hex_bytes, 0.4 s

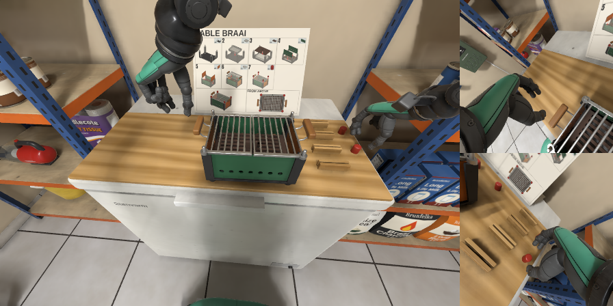R 376 331 375, 0 100 0, -16 0 99, 46, tips 15 16 124, 24 78 125, 7 77 125, -10 41 65, -21 39 59. L -123 209 348, 4 100 1, 89 -3 -46, 37, tips 15 -21 125, 24 -72 125, 6 -73 125, -10 -41 64, -22 -40 58. Base. Head 5 36. Camera 401, -1 72 70, 100 2 0

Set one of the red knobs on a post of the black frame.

7FF7F580080680281984E8008008008008008008008008008008008008008008007546887E57F77DABBC9F780080080080080080080080080080180F81680E808814800800800800800
